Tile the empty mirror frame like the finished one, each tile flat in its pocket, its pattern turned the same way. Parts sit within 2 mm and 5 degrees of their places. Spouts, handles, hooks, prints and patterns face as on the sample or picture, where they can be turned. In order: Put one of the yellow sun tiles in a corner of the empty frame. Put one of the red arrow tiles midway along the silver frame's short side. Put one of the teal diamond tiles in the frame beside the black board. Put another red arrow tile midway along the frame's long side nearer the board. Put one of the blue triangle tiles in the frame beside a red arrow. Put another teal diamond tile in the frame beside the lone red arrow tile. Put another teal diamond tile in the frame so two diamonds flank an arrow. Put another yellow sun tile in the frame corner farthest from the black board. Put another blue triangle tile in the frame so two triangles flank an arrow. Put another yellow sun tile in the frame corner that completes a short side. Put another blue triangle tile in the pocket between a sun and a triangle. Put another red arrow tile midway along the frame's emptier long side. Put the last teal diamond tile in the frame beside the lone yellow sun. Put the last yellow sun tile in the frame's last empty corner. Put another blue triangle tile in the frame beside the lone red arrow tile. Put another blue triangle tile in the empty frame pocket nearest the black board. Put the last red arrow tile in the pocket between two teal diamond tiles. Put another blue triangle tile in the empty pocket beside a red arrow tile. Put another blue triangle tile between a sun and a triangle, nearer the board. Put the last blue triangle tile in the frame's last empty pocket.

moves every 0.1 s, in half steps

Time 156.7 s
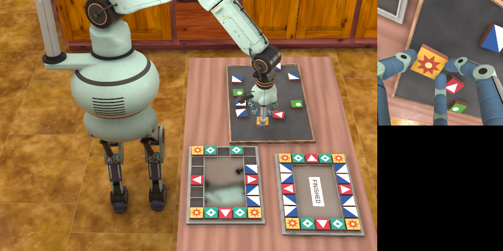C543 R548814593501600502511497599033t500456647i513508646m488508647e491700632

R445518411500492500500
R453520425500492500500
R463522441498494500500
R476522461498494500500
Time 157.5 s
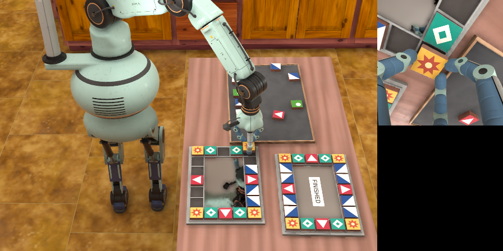C543 R536822573500600502503498600033t500456647i513508646m488508647e486705618

hold
R504502499
R508504498
R506510499
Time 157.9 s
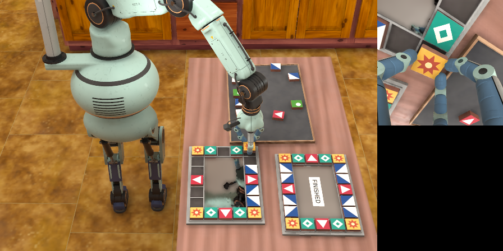C543 R537822573500600502503498600033t500456647i513508646m488508647e487706618

R501514498
R500514498
R500512500
R500510502
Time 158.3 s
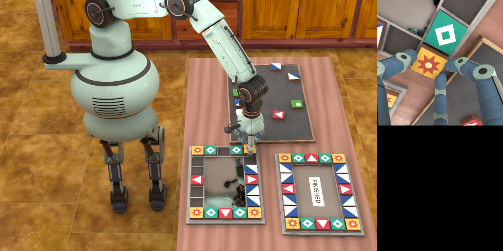C543 R537825573500600502503498600033t500456647i513508646m488508647e487708618

hold
R500502500
hold
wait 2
Rt500486499i509505499m491505499
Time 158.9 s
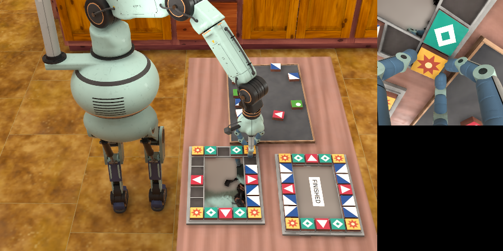C543 R537826573500600502503498600033t500456647i513508646m488508647e487709618

Rt500477498i508504499m492504499
Rt500473497i507505499m492505499
Rt500496500i504503501m496502501
Rt500510501i500500501m499500501
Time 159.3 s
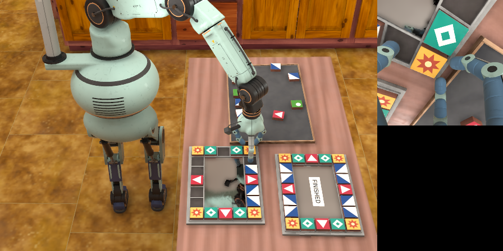C543 R537826573500600502503498600061t500433645i521513645m480512645e487709618

Rt500514502i499499502
Rt500508501
Rt500504500
Rt500502500
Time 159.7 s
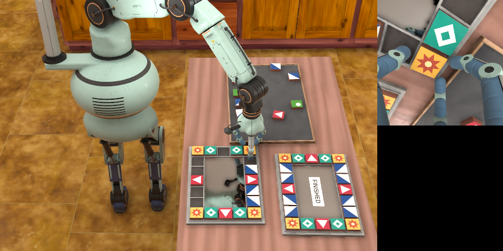C543 R537826573500600502503498600050t500447647i520512647m480512646e487709618

hold
hold
R500486500
R500472502
R502464508
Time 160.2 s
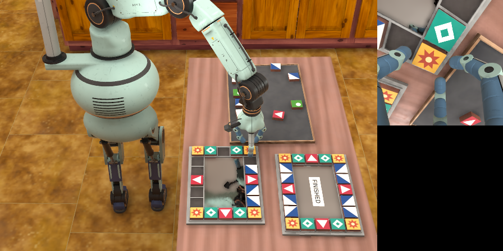C543 R537822573500600502503498600050t500448647i520512647m480512646e487707618

R509462518500498500500
R522460540
R533462560
R540468579
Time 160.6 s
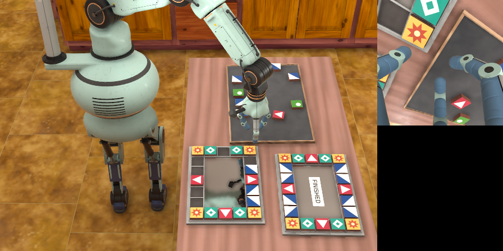C543 R542814583500600502503498600050t500448647i520512647m480512646e487700625

R546474587
R549480591
R550484593500498500500
R550488595
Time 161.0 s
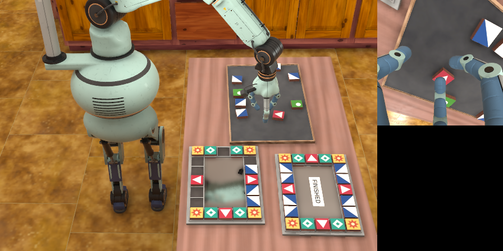C543 R553810603500600501502499600050t500448647i520512647m480512646e492696637

R548492595
R550494593
R550496595502498500500
R548500593
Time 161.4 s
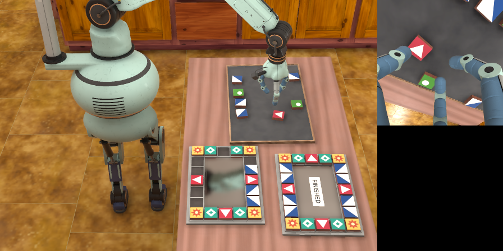C543 R564809624500600502501498600050t500448647i520512647m480512646e496697649

R550502593
R550504593
R550504593
R550506593
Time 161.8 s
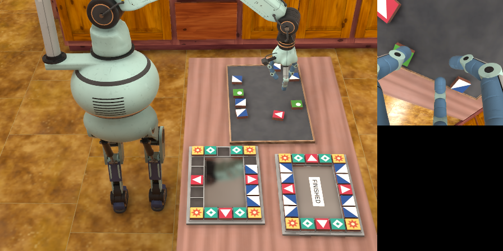C543 R575809644500600502501498600050t500448647i520512647m480512646e501703659

R548510593
R548512593502498500500
R547516589
R542520578
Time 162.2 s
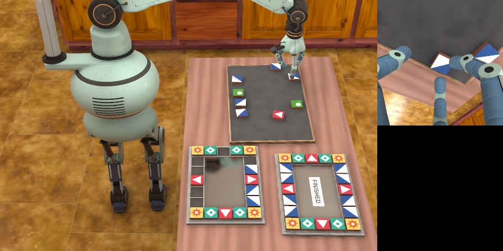C543 R585812664499600502500498600050t500448647i520512647m480512646e505714669

R534520562500498498500
R522520540
R512520524
R507514511
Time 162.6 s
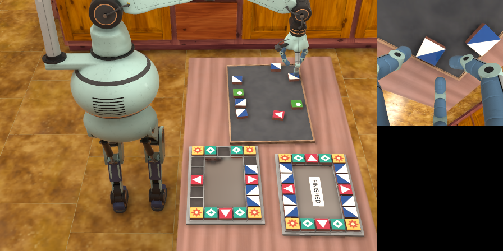C543 R590817672500600502499498600050t500448647i520512647m480512646e508724673

hold
hold
hold
R500520500
R500540500502500500500
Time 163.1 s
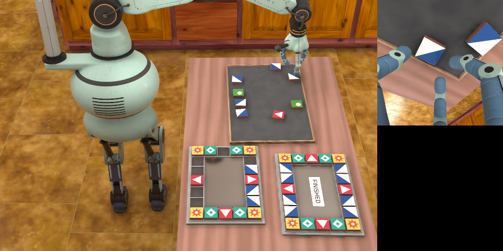C543 R590818672500600502499498600050t500448647i520512647m480512646e508726673

R500542500
R502530500
R500520500
R500512500
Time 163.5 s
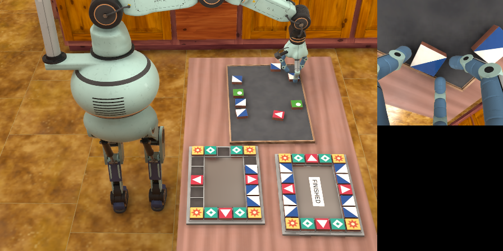C543 R590825672500600503499497600050t500448647i520512647m480512646e509731673

R500506500
hold
hold
Rt500509500i493496500m507496500
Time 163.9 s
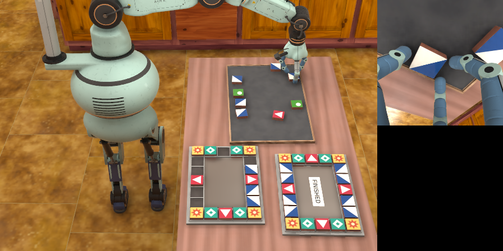C543 R590826672501600503499497600050t500448647i520512647m480512646e509731673

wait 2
Rt500503500
Rt500505500i498498500m503498500
Rt500506499i497497499m503497500
Rt500507499i497496499m504496500
Rt500508498i496495498m504495499
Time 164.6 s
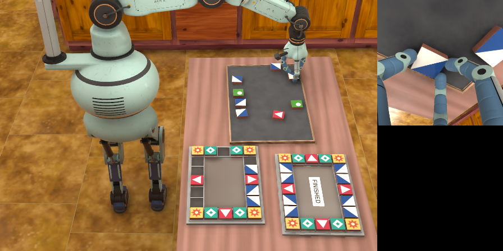C543 R590826672501600503499497600034t500456647i514508647m487508648e509731673

Rt500509498i496495497m503495497
Rm502494496
hold
hold
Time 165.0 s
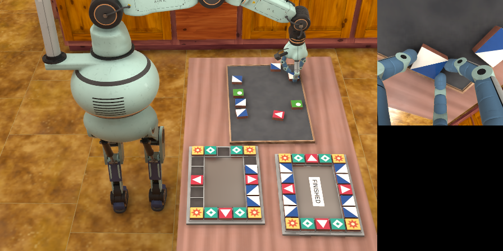C543 R590826672501600503499497600033t500456647i512508646m487508646e509731673

R500484500
R498470499
R491464488500506500500
R481468474500514502500
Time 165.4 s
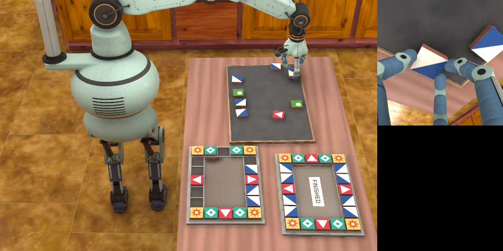C543 R589821671501600503501497600033t500456647i512508646m487508646e508726673

R466472455500522502500
R454476437500526500500
R442480424500528500500
R436484415500530500500
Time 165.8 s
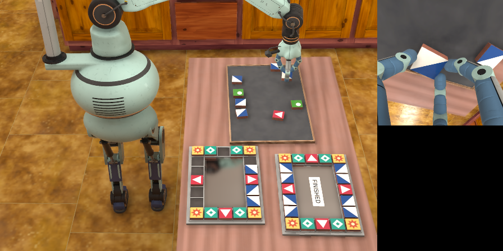C543 R580816659501600503519497598033t500456647i512508646m487508646e504710668

R435488411498530500500
R435490411499530502500
R433494412500530502500
R433494412500530502500
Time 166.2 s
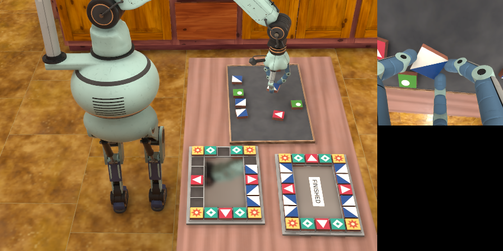C543 R565814639502600503541497591033t500456647i512508646m487508646e498698658

R435496411499530502500
R435498411498530500500
R435498411500530500500
R435498411500530502500
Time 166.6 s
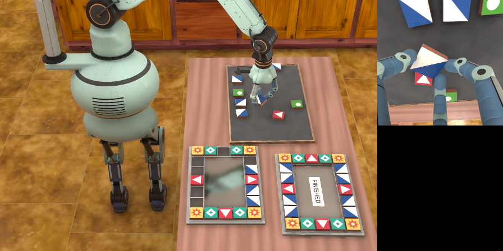C543 R550813620503600503561496579033t500456647i512508646m487508646e492691648

R435500411499530502500
R433502412498530500500
R433502412500530500500
R435504411500530500500
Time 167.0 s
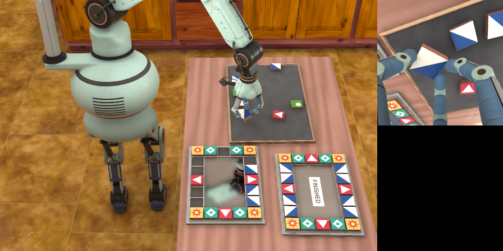C543 R538813603503600502576497565033t500456647i512508646m487508646e486688636

R435504411499530502500
R435506413499530502500
R433506414500530500500
R433506412500528500500
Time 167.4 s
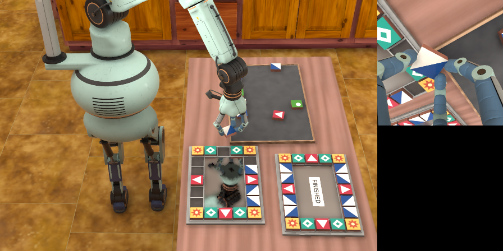C543 R521815581503600502590496544033t500456647i512508646m487508646e478688623

R435508411498528500500
R435510411499530502500
R435512413499530502500
R436514415498530500500
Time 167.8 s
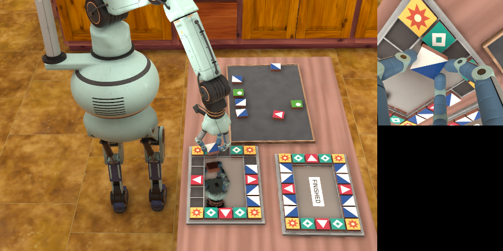C543 R507817562503600501597497523033t500456647i512508646m487508646e471692611

R444518425500530500500
R456518441500530500500
R471518460498524500500
R482518478498516500500
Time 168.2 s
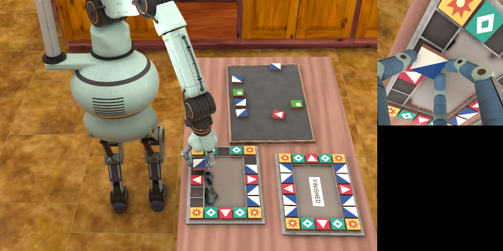C543 R497821548503600501600497502033t500456647i512508646m487508646e465697602

R491510488498508500500
R497504497
hold
hold
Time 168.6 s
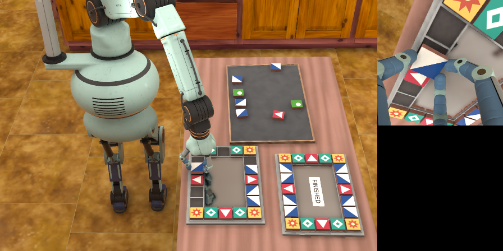C543 R496822547503600500600497498033t500456647i512508646m487508646e464698601

R501500504
R500502508
R500508506
R500514502
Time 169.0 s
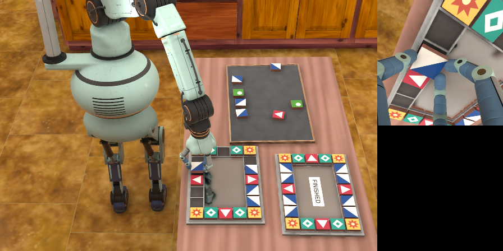C543 R496823548503600500600497498033t500456647i512508646m487508646e465698601

R500516500
R500512498
R500508500
R500504500
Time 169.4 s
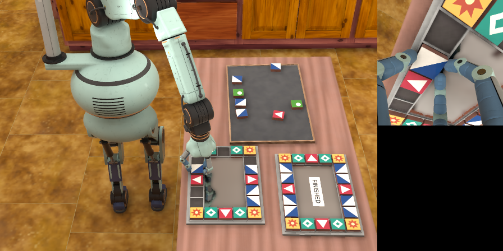C543 R496826548503600500600497498033t500456647i512508646m487508646e465700601

R500502500
hold
hold
Rt500490500i508504500m492504500
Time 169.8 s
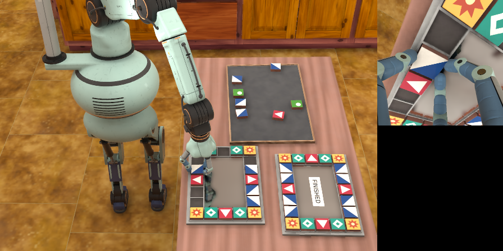C543 R496826548503600500600497498034t500456647i512508646m487508646e465700601

Rt500482499i508504499m492504499
Rt500476497i508505498m492505498
Rt500493499i505503500m495503500
Rt500506501i501500501m499501501
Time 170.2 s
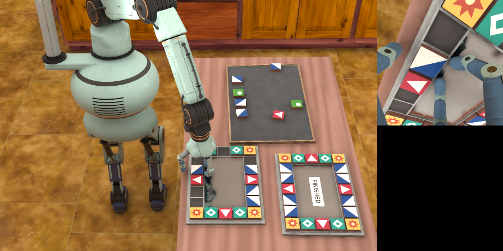C543 R496826548503600500600497498059t500437645i521513645m478512645e465700601

Rt500511502m501500502
Rt500508501i499499501m502499501
hold
hold
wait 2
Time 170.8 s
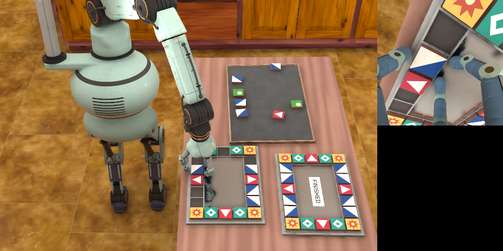C543 R496826548503600500600497498050t500447647i520512646m480512646e465700601

R500488500
R500472502
R504462507
R511458518
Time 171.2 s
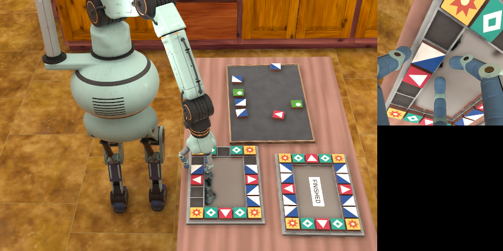C543 R496821548503600499600497498050t500448647i520512646m480512646e464696602

R520458540
R532460562502502500500
R543466580
R547472591500502502500
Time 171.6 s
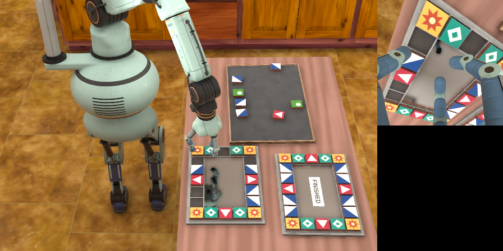C543 R502812561503600500600497497050t500448647i520512646m480512646e467687612

R551480597500502502500
R554486600502502500500
R554492600502504500500
R551496599
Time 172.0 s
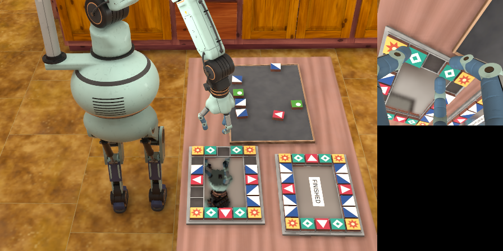C543 R514809583502600500600498495050t500448647i520512646m480512646e474681626

R551500597
R551502599502502500500
R551504599
R553506598500502500500
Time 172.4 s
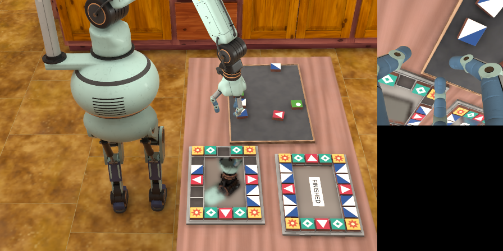C543 R525809604502600500600498494050t500448647i520512646m480512646e480680639

R553512596
R550516595502502500500
R543520580502502500500
R532522564502502500500
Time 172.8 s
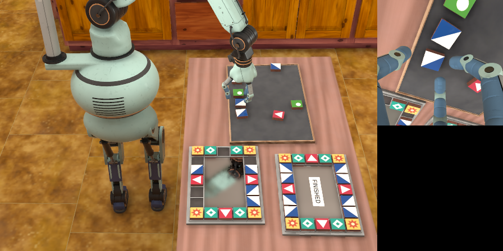C543 R536813624502600499600498492050t500448647i520512646m480512646e486683651

R523522544
R515522525
R505514511
R500504502
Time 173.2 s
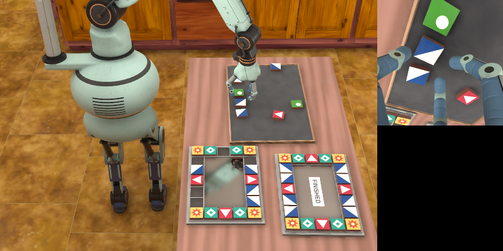C543 R539817631502600500600498492050t500448647i520512646m480512646e490686655

R500500498500502500500
hold
hold
R498520500500498500500
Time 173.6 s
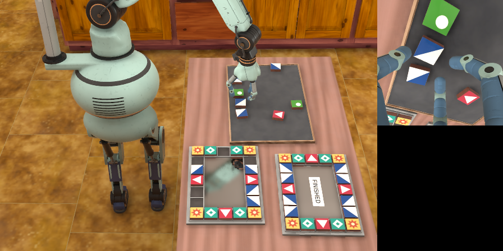C543 R539817630502600500600498491050t500448647i520512646m480512646e490686654

R496538501
R498540500
R500530500
R500520500
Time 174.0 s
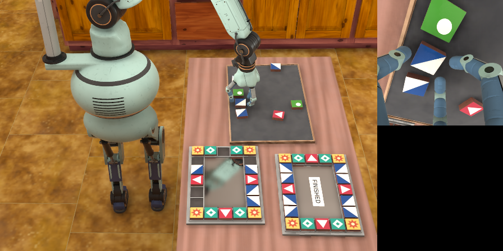C543 R539824630502600500600498492050t500448647i520512646m480512646e493691654

R500512500
hold
hold
hold
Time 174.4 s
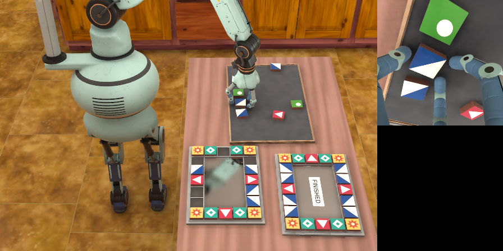C543 R539826630502600500600498492050t500448647i520512646m480512646e494692653

Rt500509500i493496500m507496500
hold
Rt500507500
Rt500503500
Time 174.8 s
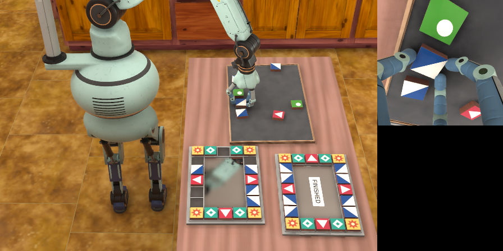C543 R539826630502600500600498492036t500455647i514509647m486509647e494692653

Rt500505500i498498500m503498500
Rt500506500i498497500m503497500
Rt500507499i497496499m503496499
Rt500508499i497495499m503495499
Rt500509498i497495498m503495498
Ri498494497m502494497
hold
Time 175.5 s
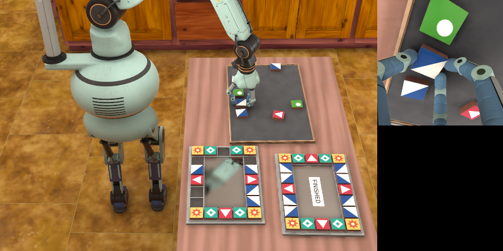C543 R539826630502600500600498492033t500456647i513508647m487508647e494692653

hold
R500486500
R500470498
R500462490500498500500
